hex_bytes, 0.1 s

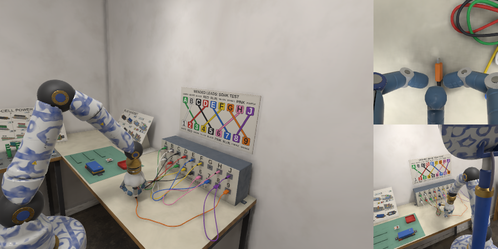R -207 545 786, -4 98 21, 98 8 -17, 23, tips 0 -19 133, 17 10 133, 18 -10 95. Base. Camera 561, 1 24 97, 100 -6 0

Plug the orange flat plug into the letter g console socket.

7F880381F800800800D5A800800800800800800800800800800800800
